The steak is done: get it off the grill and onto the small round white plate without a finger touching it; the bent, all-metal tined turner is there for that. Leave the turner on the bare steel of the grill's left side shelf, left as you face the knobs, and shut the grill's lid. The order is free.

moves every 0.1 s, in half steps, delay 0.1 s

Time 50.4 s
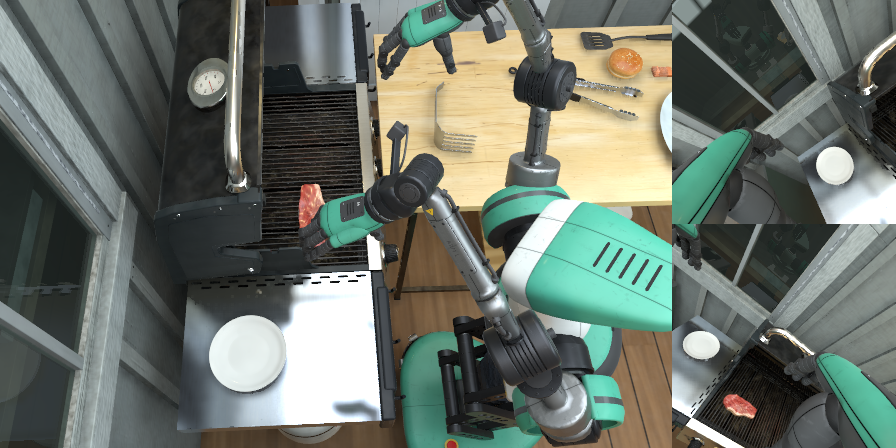C562 R533709438500600499400500495096t515488623i521606624m504606625r487607622l472604602e597732449 L499726362500600500600500505096t515512623i521394624m504394625r487393622l472396602e569734319

hold
R498500501500502500500
R495504506496508498500
R487514516494516495500
R477526530489528491500
R468536541485542489500e500506510
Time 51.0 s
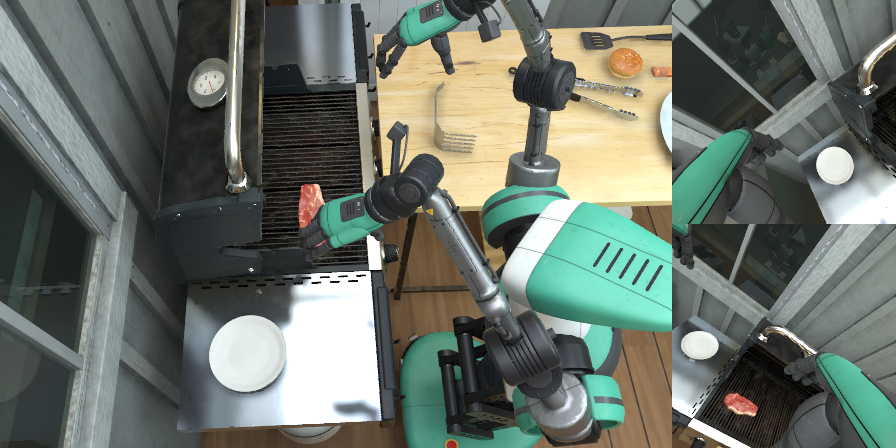C562 R532710439501600497400501500096t515488623i521606624m504606625r487607622l472604602e597733450 L499726362500600500600500505096t515512623i521394624m504394625r487393622l472396602e569734319

R461548556479554487500e501508512
R457562568477564484500e501510516
R453576583476574483500e497514521
R453590595475584481500e497514521
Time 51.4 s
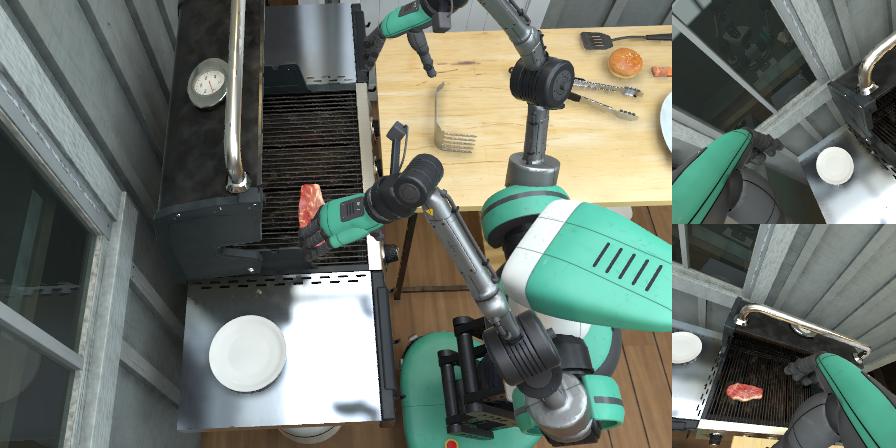C562 R525720449507598482407513533096t515488623i521606624m504606625r487607622l472604602e597734452 L499727362500600500600500505096t515512623i521394624m504394625r487393622l472396602e569734319

R458606609476594480500e500518524
R468622619478600479500e500520524
R480634627481606479500e501520526
R495648632485608479500e502522528
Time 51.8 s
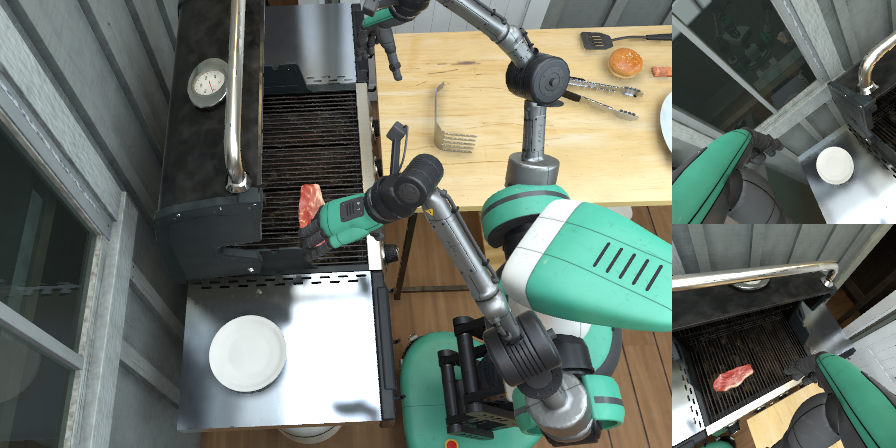C562 R517740469503592461446534577096t515488623i521606624m504606625r487607622l472604602e596737457 L499726362500600500600500505096t515512623i521394624m504394625r487393622l472396602e569734318

R515656632489610476500e502522528
R536662630495610475500e502522528 L502498499
R556664621499608474500e504524527
R574664612505604472500e504524524
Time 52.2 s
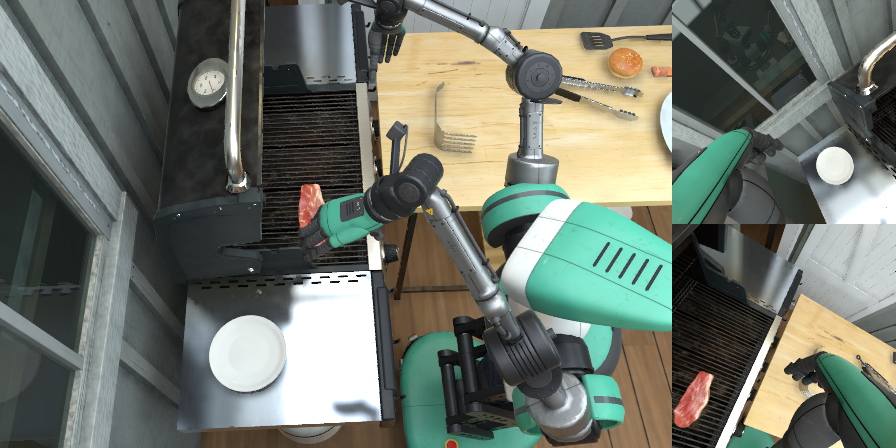C562 R518771495486589456519546587096t515488623i521606624m504606625r487607622l472604602e596742463 L499727362500600500600500505096t515512623i521394624m504394625r487393622l472396602e569734318

R589658599510598472500e505524521
R601648584511592470500
R608632566514582471500
R610618551517574472500
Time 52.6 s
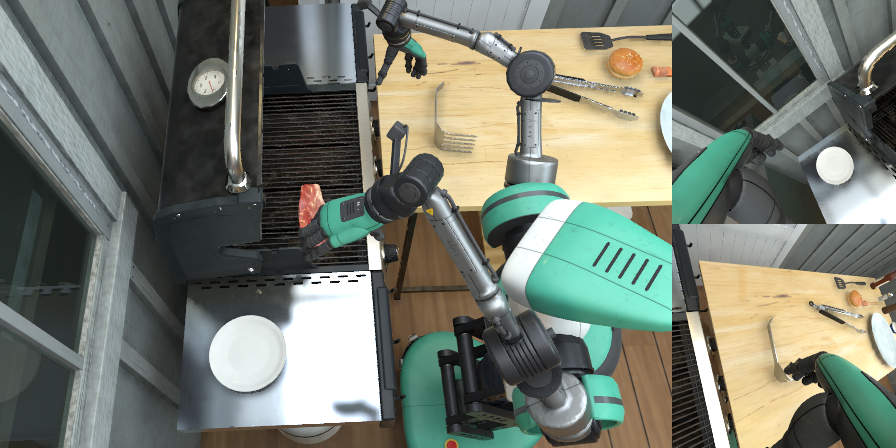C562 R535804515479594472577533554096t515488623i521606624m504606625r487607622l472604602e598747468 L499727362500600500600500505096t515512623i521394624m504394625r487393622l472396602e569734319

R606600539518564473500
R596582527516554474500
R583564518514544478500e503514512
R566548511510534483500
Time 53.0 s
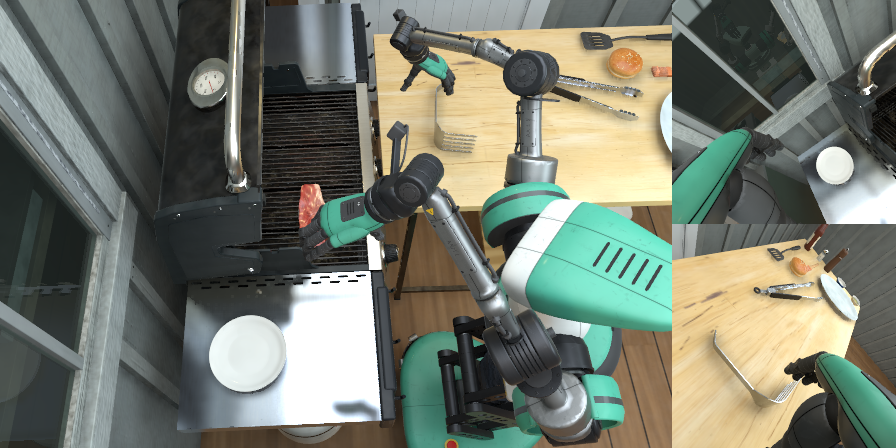C562 R557825524488599491598513515096t515488623i521606624m504606625r487607622l472604602e599750471 L500726362500600500600500505096t515512623i521394624m504394625r487393622l472396602e569734319

R548534506507522488500
R528518502504512492500
hold
hold
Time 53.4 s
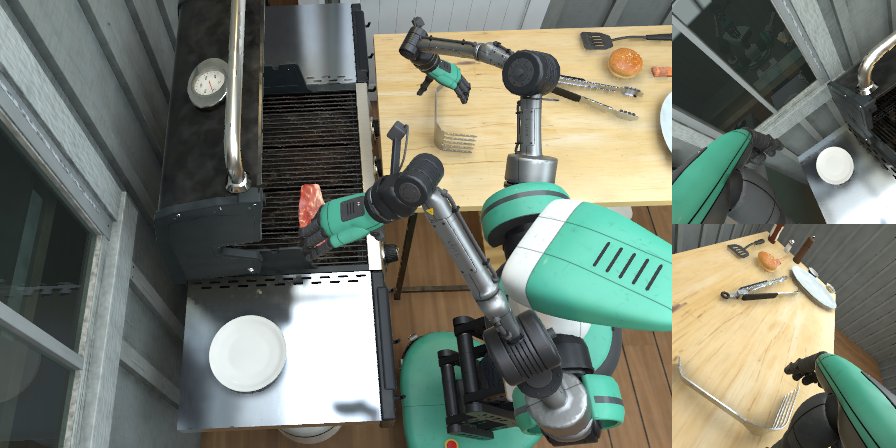C562 R567833526496600497600504498096t515488623i521606624m504606625r487607622l472604602e599752472 L500726362500600500600500505096t515512623i521394624m504394625r487393622l472396602e569734319

hold
hold
R499502503
R501514516t500506501i500494501m500494500r500494500l500496502
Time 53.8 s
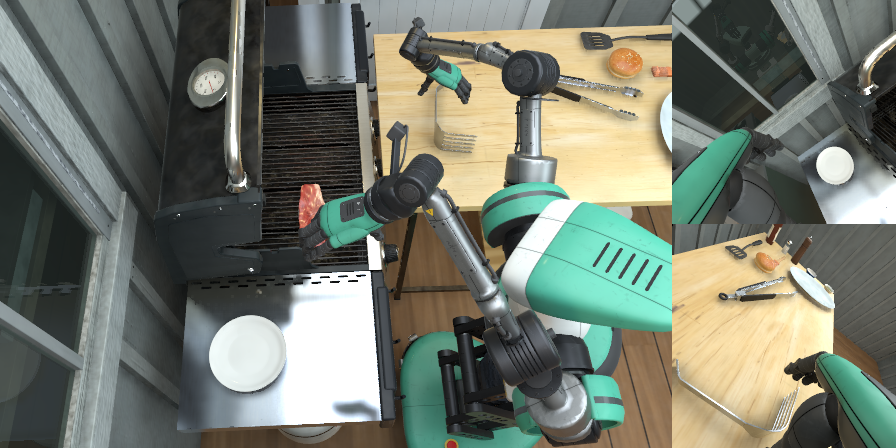C562 R568833526497600498600503497096t515488623i521606624m504606625r487607622l472604602e599752472 L499726362500600500600500505096t515512623i521394624m504394625r487393622l472396602e569734319

R503528532t500511501i500489501m500488500r500488500l500491504
R503542551t500512501i500488501m500488500r500488500
R504554565t500512500i500488500m500488500r500488500
R502562574t500512500i500489500m500488500r500488500l501495503
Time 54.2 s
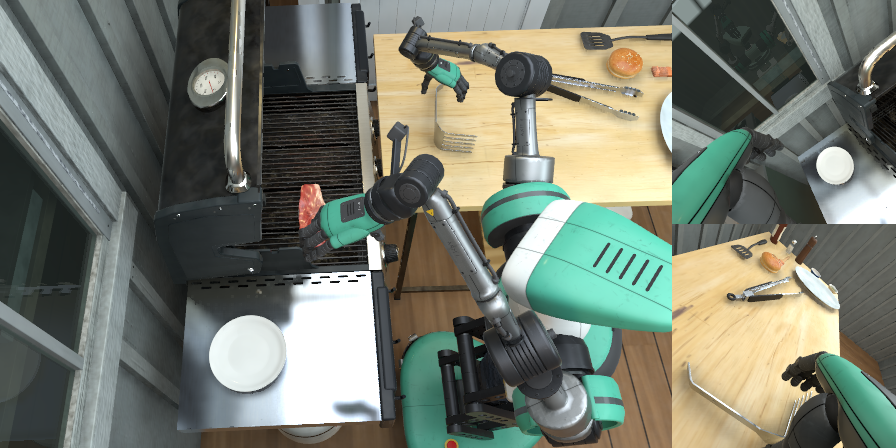C562 R568841535497600497600503497075t515502624i521591626m504592625r488592622l472596606e596760477 L499726362500600500600500505096t515512623i521394624m504394625r487393622l472396602e569734318

R503564575t500512500i500489500m500488500r500488500l501490503
R503562571t500512500i500489500m500488500r500489500l500488502
R502560564i500497500m500499500r500495500l500490501
R499550549t500499500i500499500m500499500l500498500
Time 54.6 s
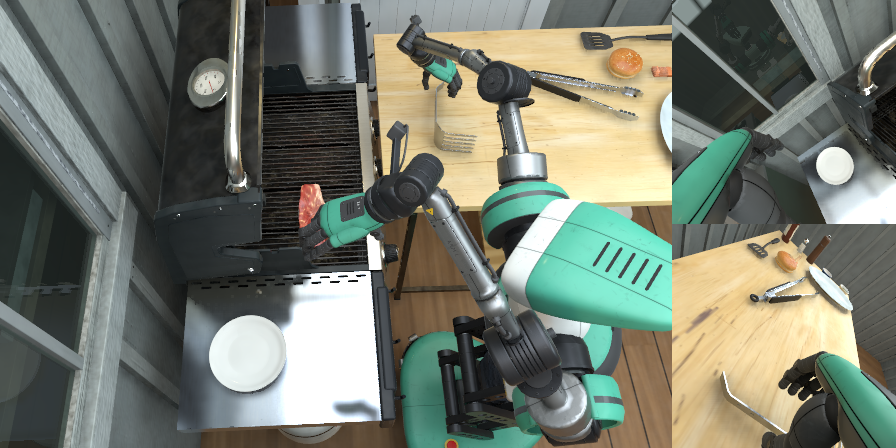C562 R569852548497600497600503498049t515515624i521579626m504579625r488579622l472584609e591773483 L499726362500600500600500505096t515512623i521394624m504394625r487393622l472396602e569734318

R500538536t500502500i500498500m500497500r500498500l500496500
R499520520t500509499i500493499m500495499
R500508507t500501500i500498500m500498500l500498500
Rt500505500i500496500m500498500l500499500
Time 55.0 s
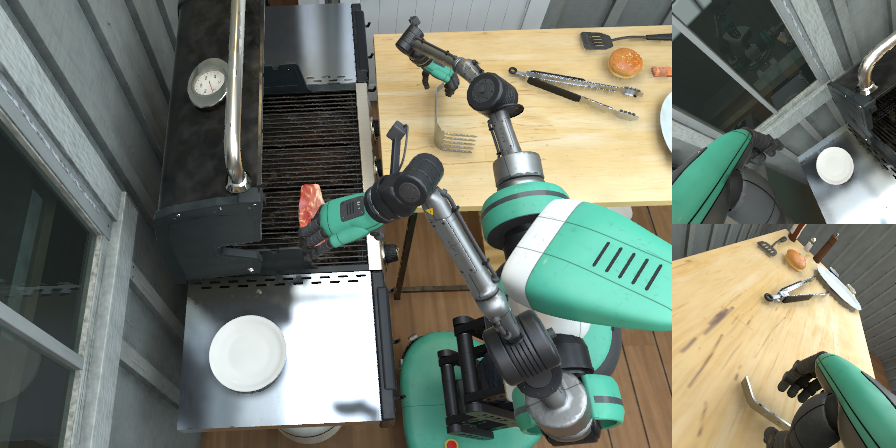C562 R569859554497600497600503498040t515520624i521575625m504577625r488577622l472579609e588787485 L499726362500600500600500505096t515512623i521394624m504394625r487393622l472396602e569734318

Rt500497500i500502500m500500501
Ri500501500
hold
hold
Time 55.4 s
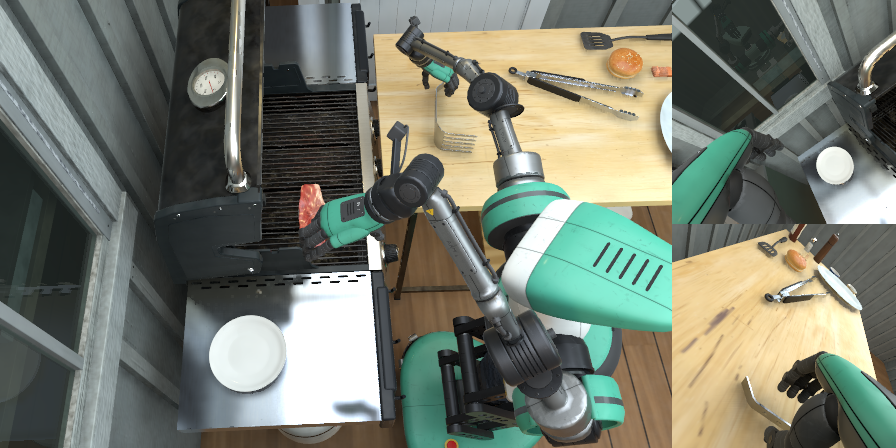C562 R569859554497600498600503498043t515518624i521576625m504577626r488577622l472579609e588787485 L499726362500600500600500505096t515512623i521394624m504394625r487393622l472396602e569734319

R498498501
Rm500500499
hold
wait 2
R500520500t500505500i500495500m500496500r500495500l500494500
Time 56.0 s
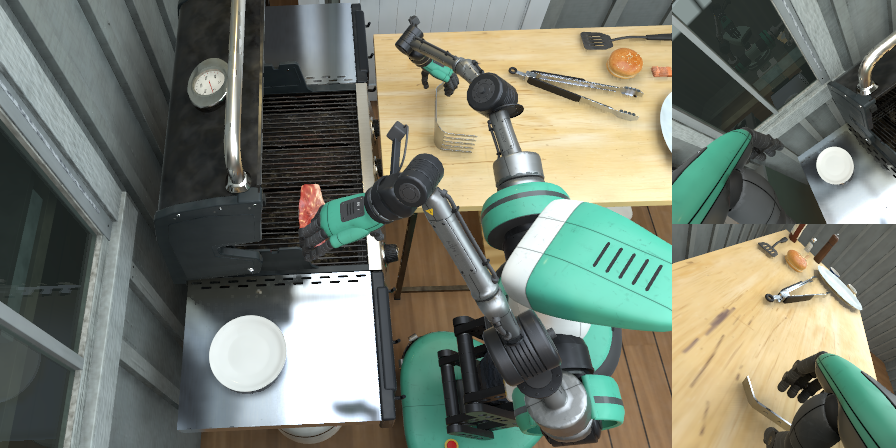C562 R569859554497600498600503498043t515518624i521576625m504576625r488577622l472579609e588787485 L499726362500600500600500505096t515512623i521394624m504394625r487393622l472396602e569734319

R500540500
R500554500i500495500m500496500r500495500l500495500
R499548503501498502500t500503500i500495500m500496500r500495500l500495500
R501532502t500503500i500495500m500496500r500495500l500495500
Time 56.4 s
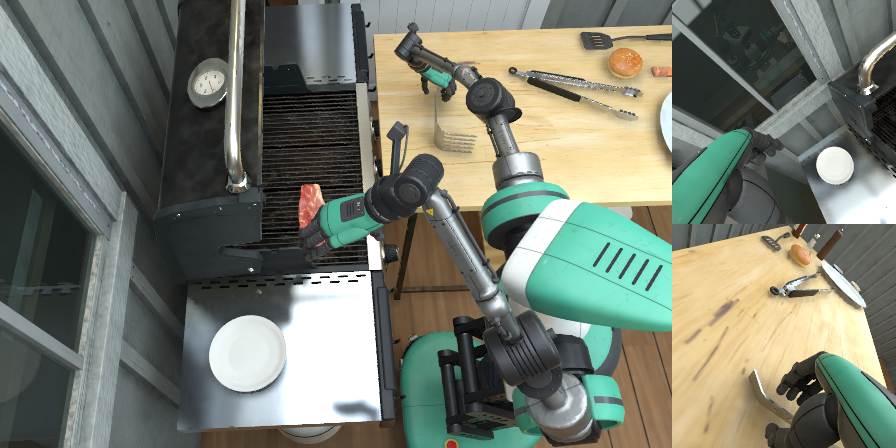C562 R569867554497600498600503498034t515522624i521570625m504572625r488571622l472573609e588793486 L499726362500600500600500505096t515512623i521394624m504394625r487393622l472396602e569734318

R500512500500500500500t500503500i500495500m500496500r500495500l500495500
Rt500504500i500495500m500496500r500495500l500495500
Rt500504500i500495500m500496500r500495500l500495500
Rt500504500i500494500m500496500r500495500l500495500
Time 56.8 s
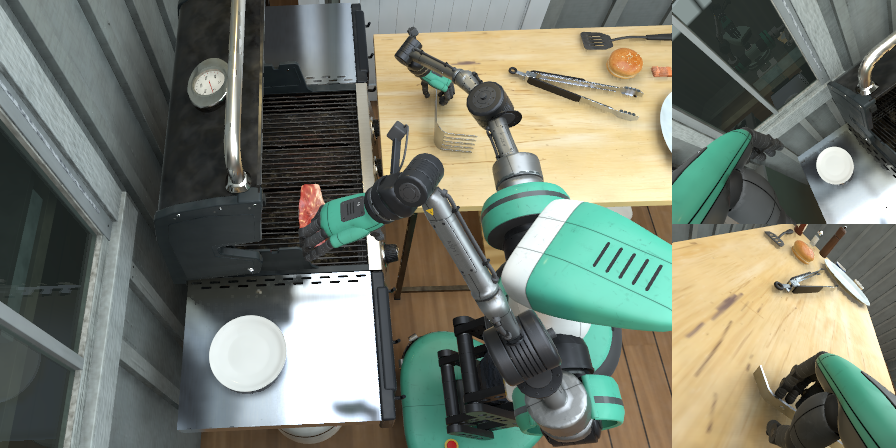C562 R569869554497600498600503498023t515527624i521563626m504566625r488564622l472565609e589797486 L499726362500600500600500505096t515512623i521394624m504394625r487393622l472396602e569734319

Rt500504500i500494500m500496500r500495500l500495500
Rt500504500i500494500m500496500r500495500l501495500
R500498500t500504500i500494499m500496500r500494500l501495500
Rt500504500i500494499m500496500r500494500l500495500
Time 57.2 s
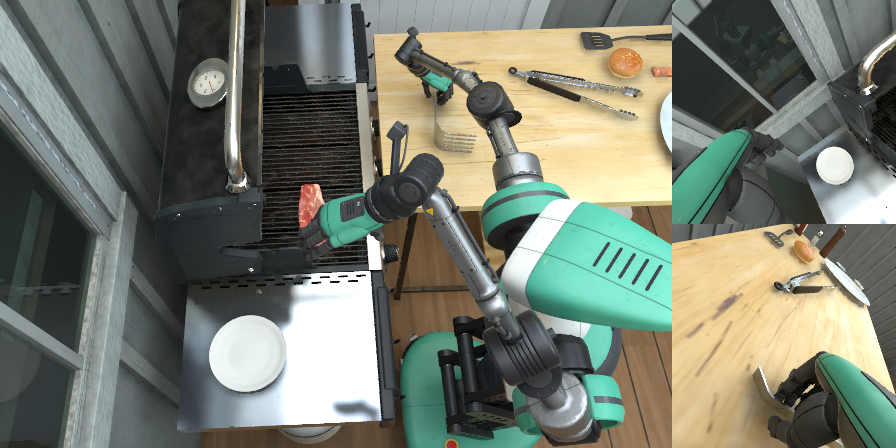C562 R569869554497600498600503498013t515531624i521557626m504562625r488558622l472559609e589797486 L499726362500600500600500505096t515512623i521394624m504394625r487393622l472396602e569734319

Rt500504500i500494500m500496500r500494500l500495500
Rt499504500m500496500l500496500
Rt499505500m500496500
Rt500505500m500496500
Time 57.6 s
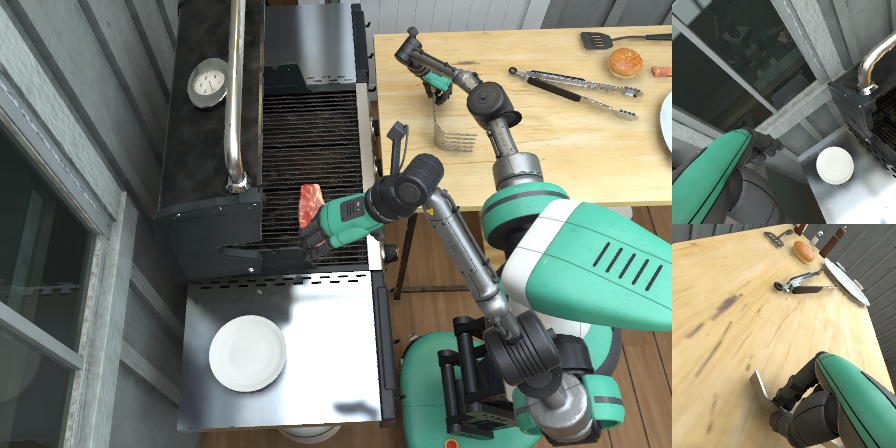C562 R569869554497600498600503498004t515535624i521552626m504557625r488552622l472554609e589797486 L499726362500600500600500505096t515512623i521394624m504394625r487393622l472396602e569734319

R494496499503494501500t500499500m500495500
R497492499506488501500t500502499i500498499m500498500r500499500l500499500
R503486501508486502500t501515495i499490496m500499499r500495500l500496500e494422492
R507476500513478501500t503529488i498484493m500496497e494408487
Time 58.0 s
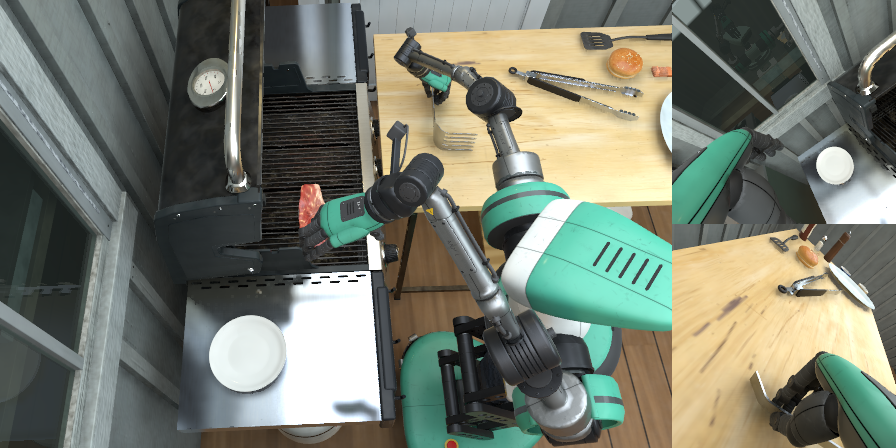C562 R569868554496600501600504505000t515537624i521551626m504552625r488550622l472552609e588788486 L499726362500600500600500505096t515512623i521394624m504394625r487393622l472396602e569734319

R506466498519468499500t505536482i498479490m500493496e501394477
R502456496524460500500t504534483i496478489r501494497
R495452496527458504500t502533483i494477489m501495498
R485452496527456508500
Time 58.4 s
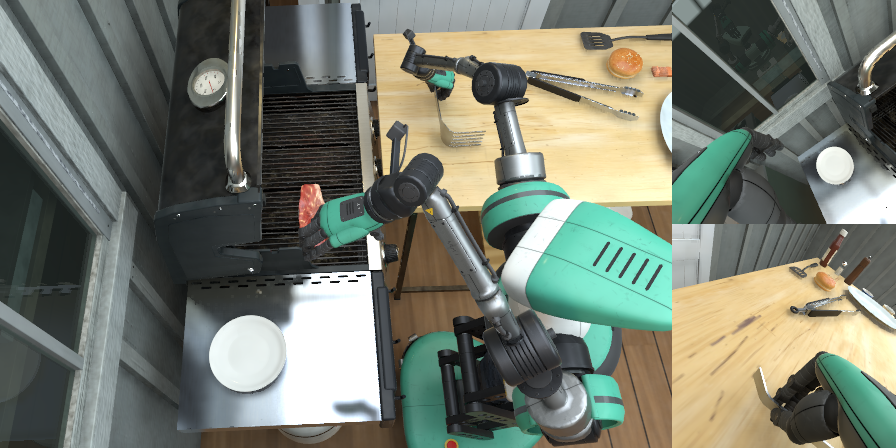C562 R569862555494599513597502526000t516539624i521552626m504550623r487547622l472549609e588772482 L499726362500600500600500505096t515512623i521394624m504394625r487393622l472396602e569734318

R477452494528454510500i497475488
R467454491528454512500
R462454490526456514500
R455456487526456516500
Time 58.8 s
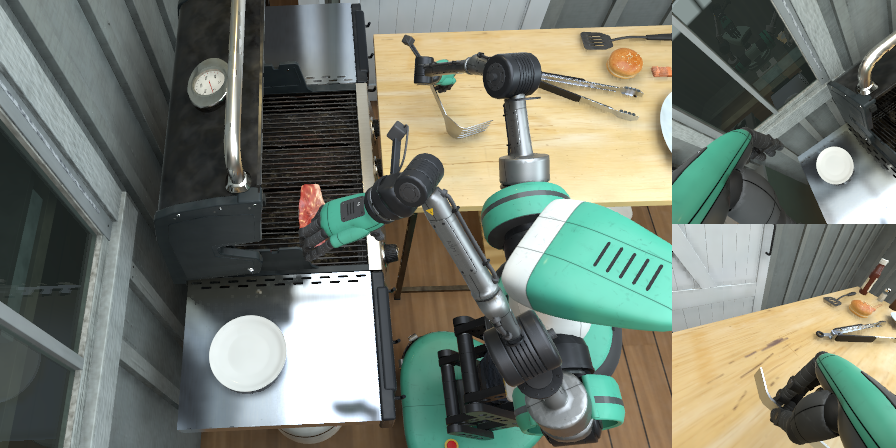C562 R563853554481594529584500555000t516539624i521551626m505550624r487547622l472549609e590755474 L499726362500600500600500505096t515512623i521394624m504394625r487393622l472396602e569734318

R451456485524456517500e519460468
R449458482522456521500e552476484
R450460481521456524500e585494500
R453460477521456524500e610514512
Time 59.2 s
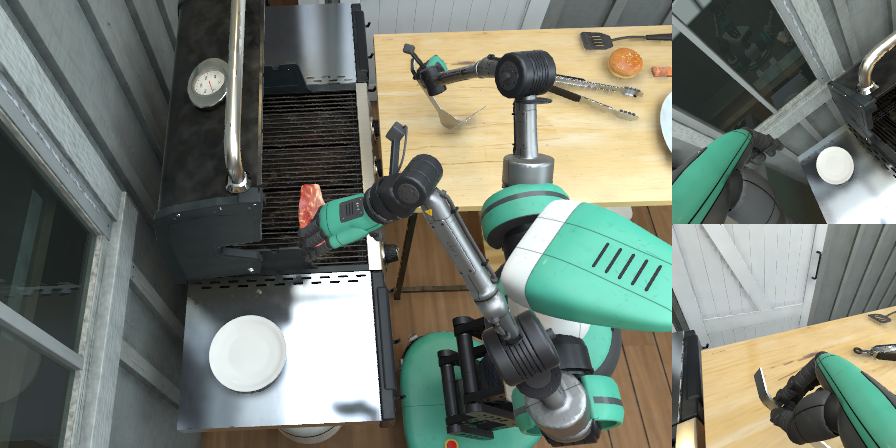C562 R553844552459584535564499577000t516539624i521551626m505550624r487547622l472549609e594747468 L499727362500600500600500505096t515512623i521394624m504394625r487393622l472396602e569734319

R453464474520456525500e626540518
R454466471518456529500e629562518
R456470467516456530500e621576514
R459470465513456530500e612586508
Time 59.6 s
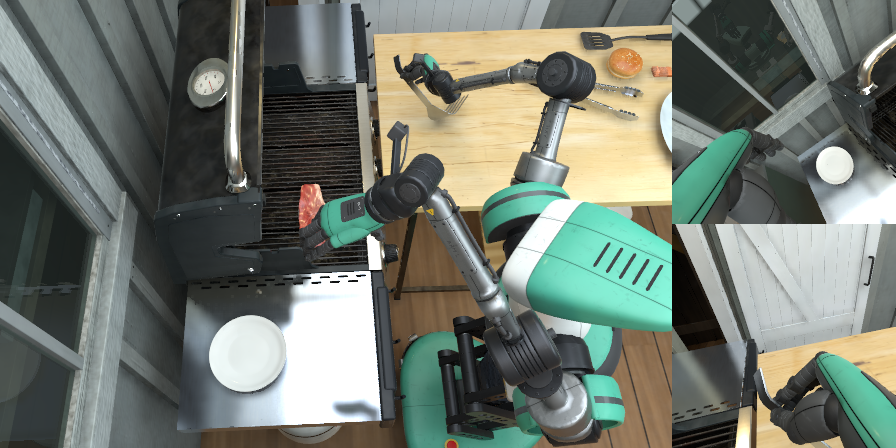C562 R541836545432568527534497594000t516539624i521551626m505550624r487547622l472549609e624757471 L500726362500600500600500505096t515512623i521394624m504394625r487393622l472396602e569734319

R464474462511456531500e604600504
R473478460507458532500e597614497
R479482459505458533500e585624490
R488484457501458533500e570626481
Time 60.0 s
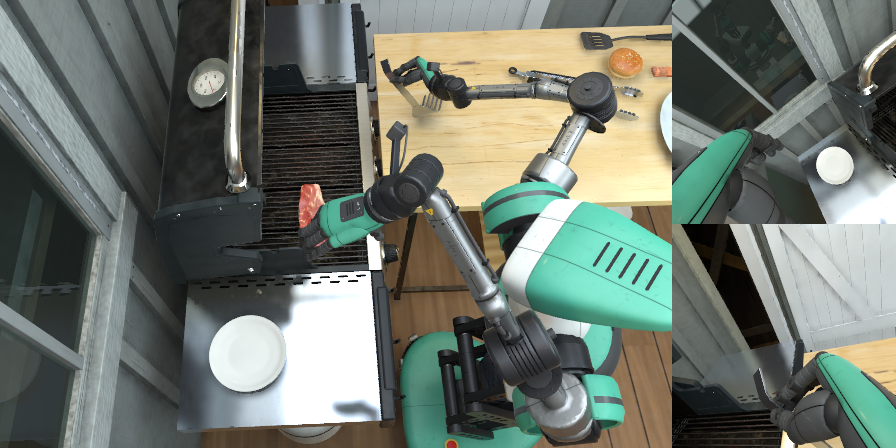C562 R534831537416553510509496599000t516539624i521551626m505550624r487547622l472549609e639772471 L499726362500600500600500505096t515512623i521394624m504394625r487393622l472396602e569734318

R495484457499456534500e558620475
R504486456497456534500 Le500500500
R511486456495456532500t502533483i497477489r502494497e528578474
R521488456493458532500e516546481 Le499506506
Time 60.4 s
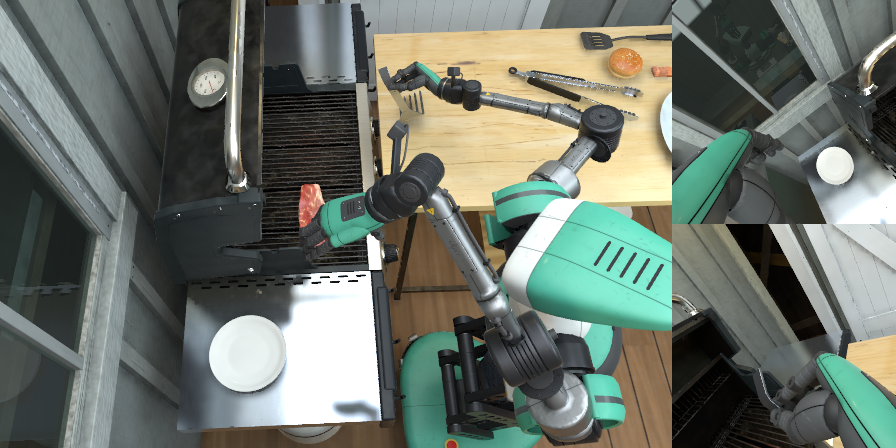C562 R532827527407532483480495598000t516539624i521551626m505550624r487548622l472549609e650796467 L500726362500600500600500505096t515512623i521394624m504394625r487393622l472396602e569733318

R527480462491458533500e509518489
R538480464488456532500e503492498
R548486464486456529500e498482504
R545486460484454526500e485466517
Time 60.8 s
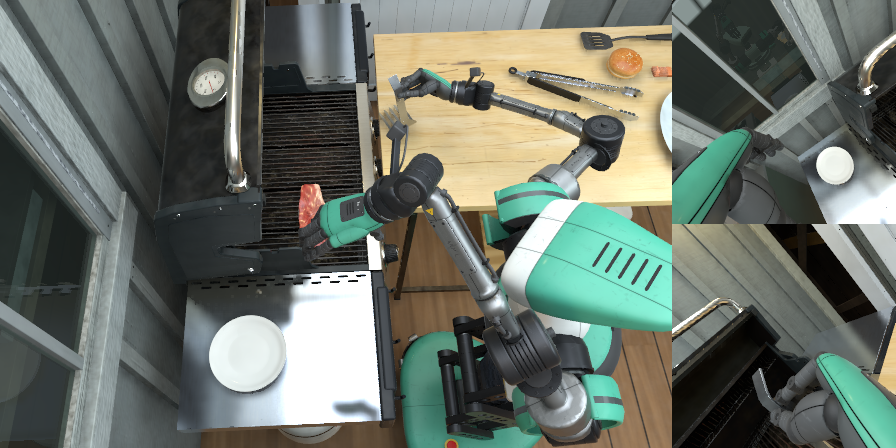C562 R538824518411509454454494588000t516539624i521551626m505550624r488547622l472549609e653802464 L499727362500600500600500505096t515512623i521394624m504394625r487393622l472396602e569734319

R529490451486452522500e473460528
R501490434489450515500e460458537
R473492419494448509500e454470539
R451492407496448505500e451482538
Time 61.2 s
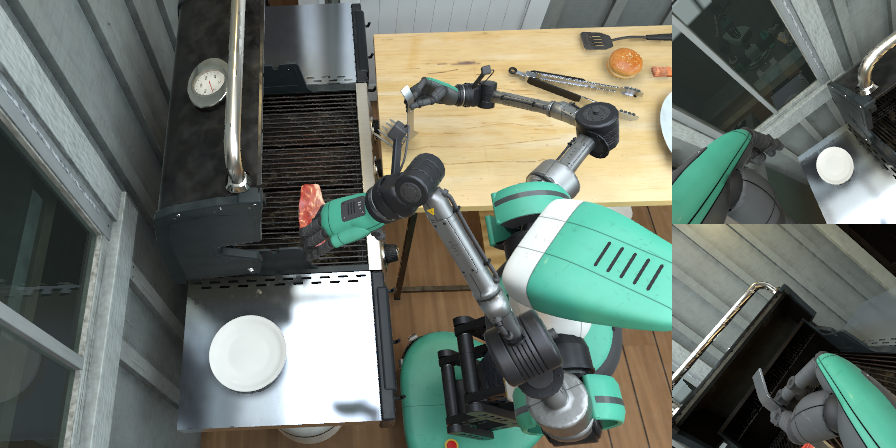C562 R543821505431493428429493570000t516539624i521551626m505550624r488547622l472549609e649795468 L500726362500600500600500505096t515512623i521394624m504394625r487393622l472396602e569734318

R442490401498448501500m500496497r501496498e448492538
R438490399500450500500
R440492398502450499500
R438494399502450499500
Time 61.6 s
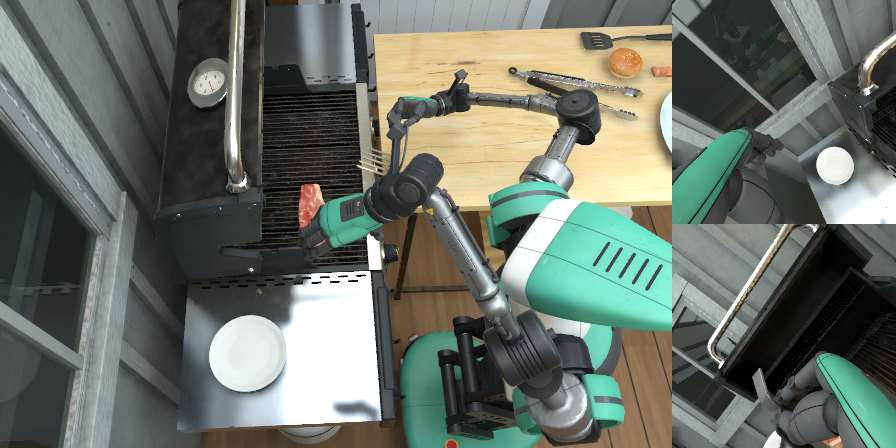C562 R533820485460491409409492541000t516539624i521551626m505550623r488547622l472549609e639793476 L499726362500600500600500505096t515512623i521394624m504394625r487393622l472396602e569734318

R437494398500450500500e423508536
R432510411499458496500e416514533
R425532430500468486500e413516528
R433546459501482480500e420510521
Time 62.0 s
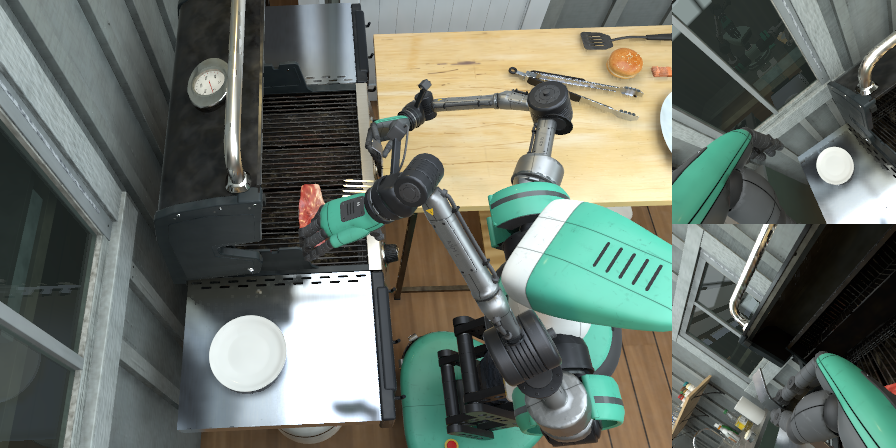C562 R521820466490491401401495510000t516539624i521551626m505550623r488548622l472549609e623794483 L499726362500600500600500505096t515512623i521394624m504394625r487393622l472396602e569734318

R448544480502492482500
R469532494501500487500
hold
R500502500
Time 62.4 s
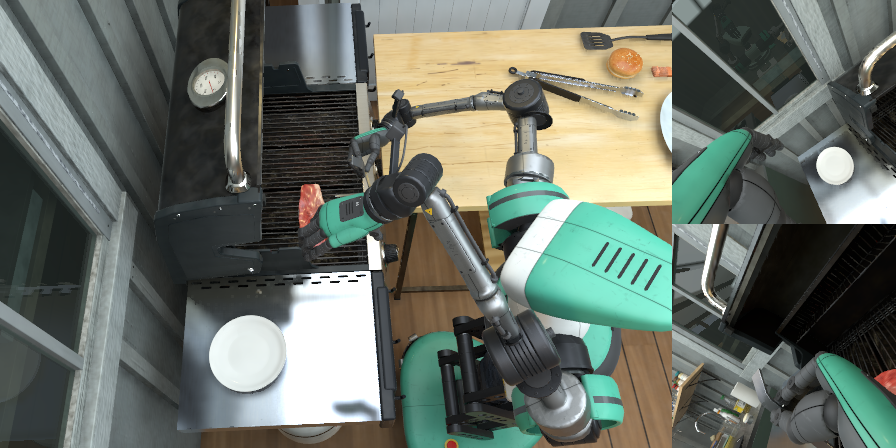C562 R511829462496492400400506504000t515539624i521551626m505550623r488548622l472549609e610795486 L499727362500600500600500505096t515512623i521394624m504394625r487393622l472396602e569734319

hold
hold
hold
hold
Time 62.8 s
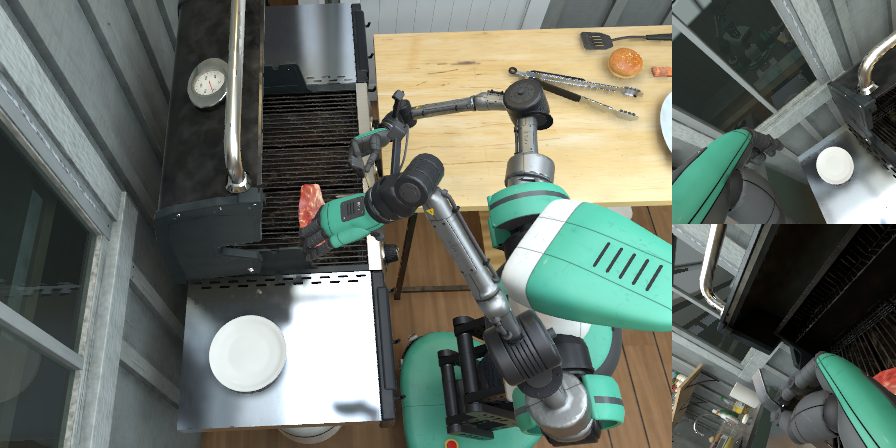C562 R512829462495493400400506504000t515539624i521551626m505550623r488548622l472549609e610795486 L499726362500600500600500505096t515512623i521394624m504394625r487393622l472396602e569734319

Rt502533483m500497498
R502498499
hold
hold
R498518501499494496500
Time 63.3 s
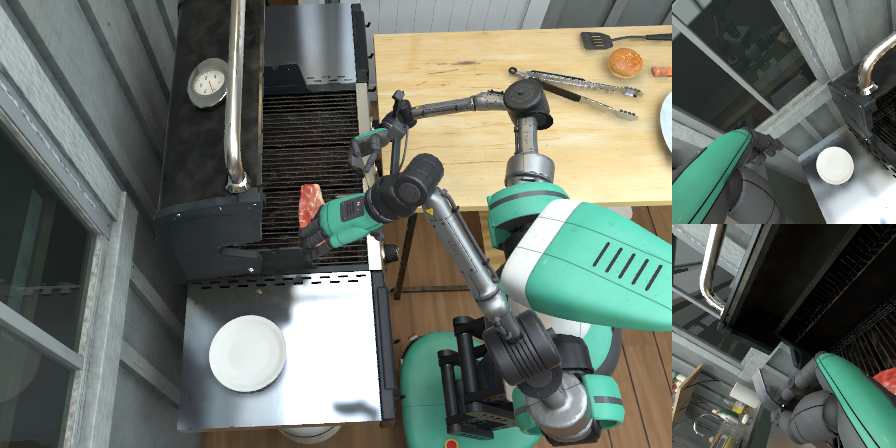C562 R512829462495493400400506504000t515539624i521551626m504551623r488548622l472549609e610795486 L499726362500600500600500505096t515512623i521394624m504394625r487393622l472396602e569734319

R496536501499490491500
R493544500497490492500
R492538498497494495500
R490532500
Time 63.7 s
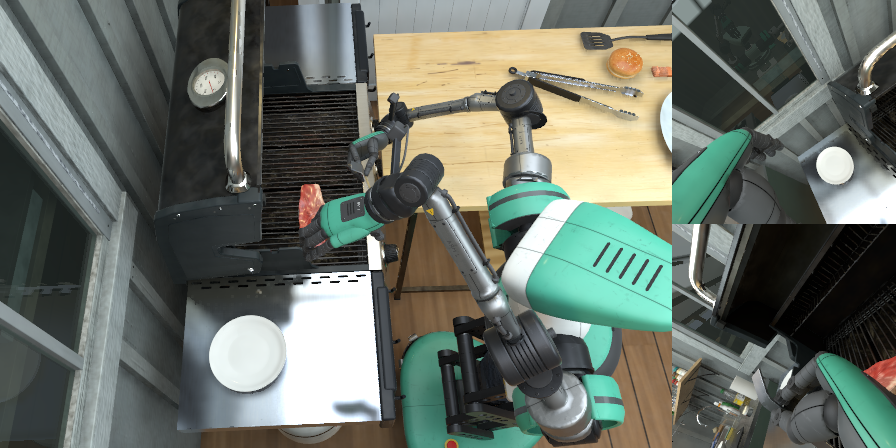C562 R511834462500492400400510500000t515539624i521551626m504551623r488548622l472549609e605796487 L499726362500600500600500505096t515512623i521394624m504394625r487393622l472396602e569734319

R489528498499498503500
R479520497501500509500
R466516497501500512500
R454510497499500513500
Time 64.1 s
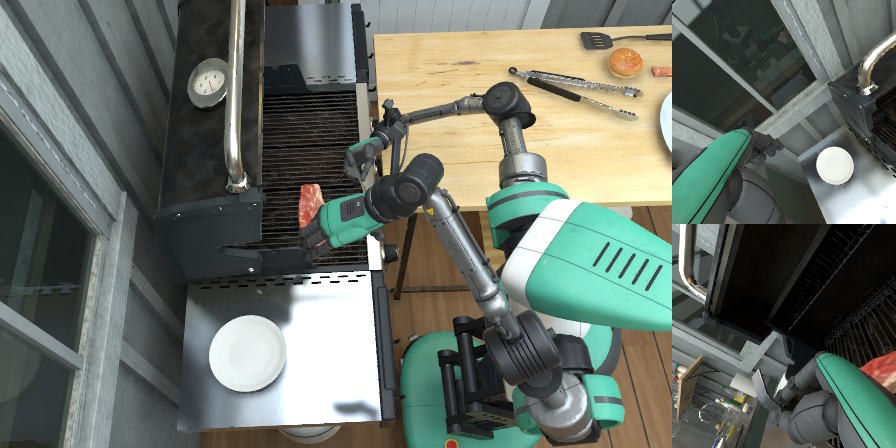C562 R509840462501491400400508498000t515539624i521551626m504551623r488548622l472549609e598799487 L500726362500600500600500505096t515512623i521394624m504394625r487393622l472396602e569734319

R451508495500500510500
R449504496500500507500
R449504496499500506500
R449502496499500506500
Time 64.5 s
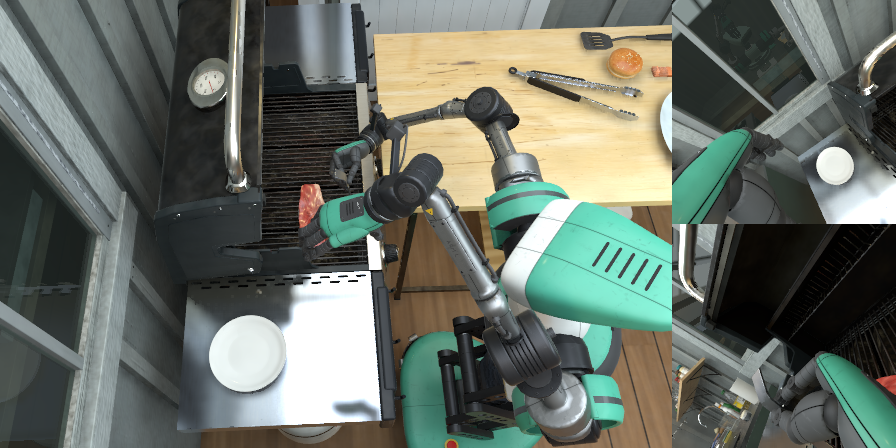C562 R499842461502491400400501498000t515539624i521551626m504551623r488548622l472549609e587802486 L499726362500600500600500505096t515512623i521394624m504394625r487393622l472396602e569734319

R453502496499502506500
R469500497
hold
hold
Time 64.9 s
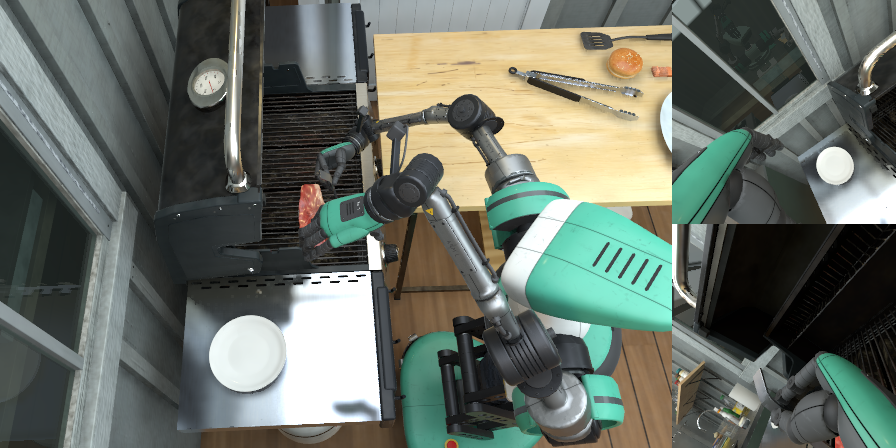C562 R490843461502490400400497498000t515539624i521551626m504550623r488547622l472549609e578805483 L499727362500600500600500505096t515512623i521394624m504394625r487393622l472396602e569734319

R503496501501500502500
hold
hold
R503490501498500508500
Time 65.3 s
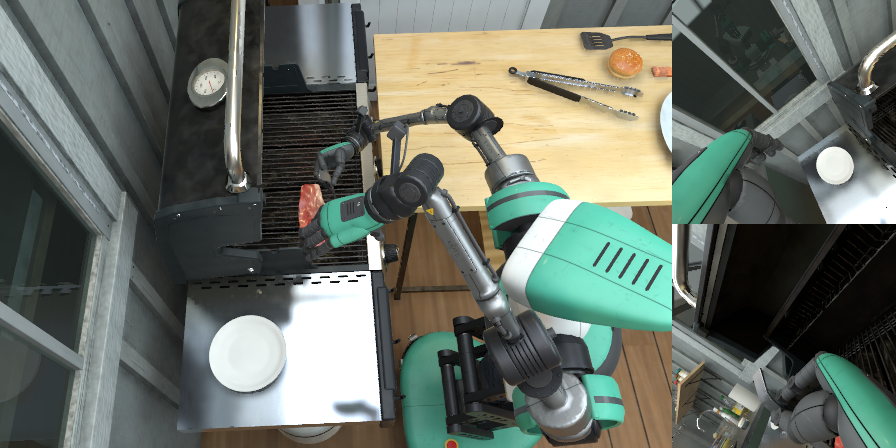C562 R490843461502491400400497498000t515539624i521551626m504550623r488547622l472549609e578805483 L500726362500600500600500505096t515512623i521394624m504394625r487393622l472396602e569734319

R507480500498500518500
R514470500496500527500i497476488m500498499
R522460497496500527500
R538452488497500521500
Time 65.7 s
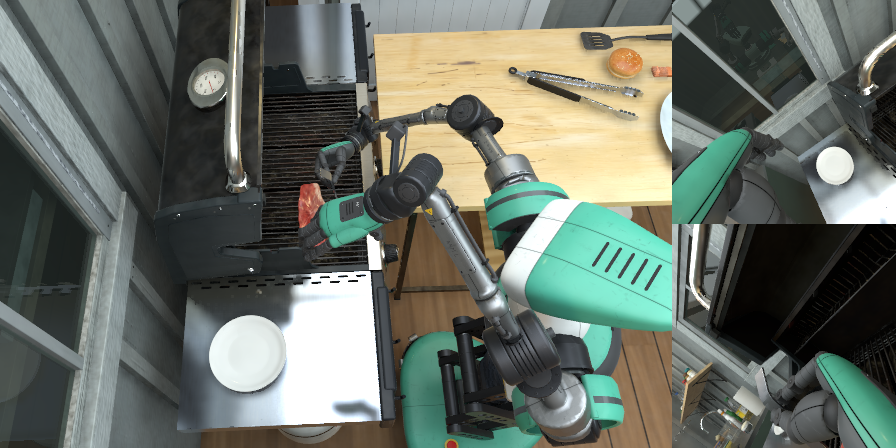C562 R491840461503490401401487498000t515539624i521552626m504550623r488546621l472549609e578805483 L499727362500600500600500505096t515512623i521394624m504394625r487393622l472396602e569734319

R553446478499500513500i497473487r500499499
R563444464500500507500
R561448451501500504500
R544462426501500504500
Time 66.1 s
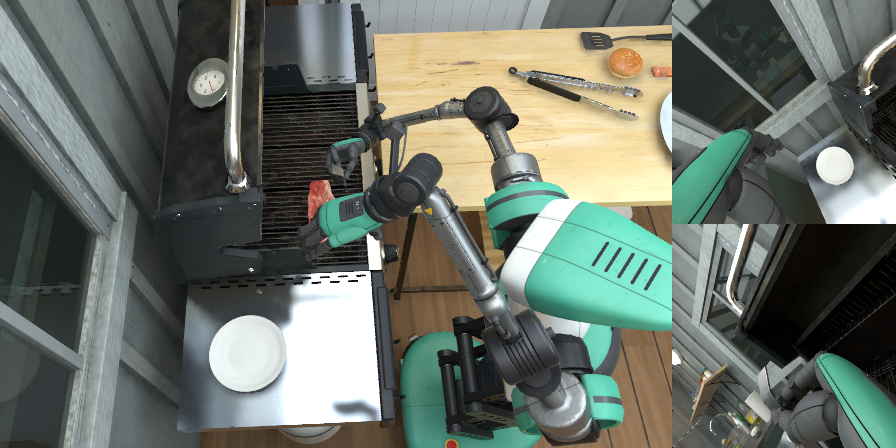C562 R500830457504489401403477499000t516539624i521553626m504550623r489545620l472549609e590800486 L499727362500600500600500505096t515512623i521394624m504394625r487393622l472396602e569734319

R527478404501502504500e546490503
R512490387499504503500e529500500 Le500500500
R507494383t500532484i497474487m500500501
R508492381499504503500
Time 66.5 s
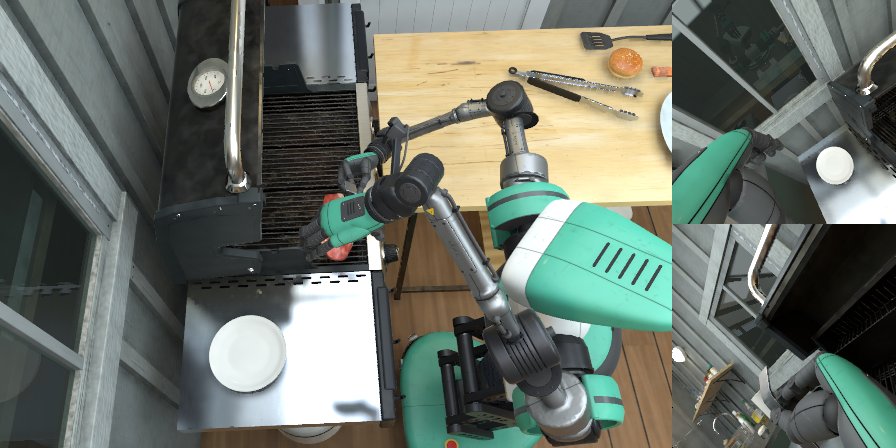C562 R507826440502490401403476500000t516539624i521553626m504550623r489544620l472549609e601798487 L499727362500600500600500505096t515512623i521394624m504394625r487393622l472396602e569735319

R509496382501504502500
R508496381500504500500i497473487m500498499
R508496381500504500500
R505498380500506500500
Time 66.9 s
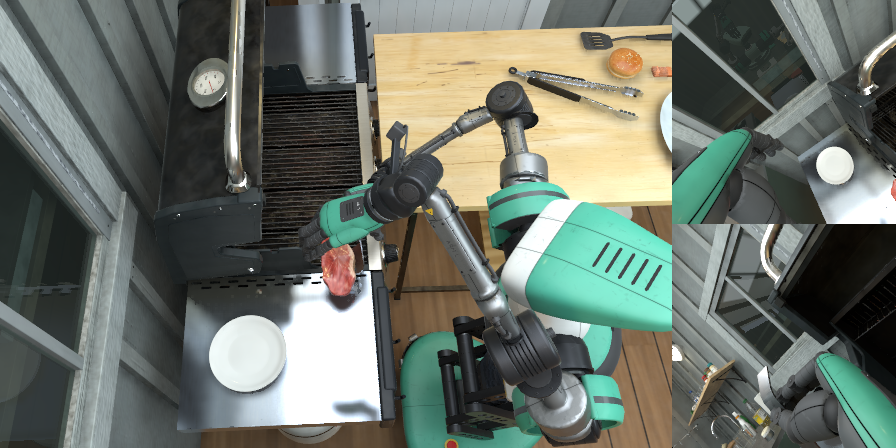C562 R508825416500489401403476503000t516540624i521553627m504550624r488545620l472549609e600798487 L499726362500600500600500505096t515512623i521394624m504394625r487393622l472396602e569734319

R499496382501506502500
R487496383
R472498388499504503500
R449498397498506501500e389516472
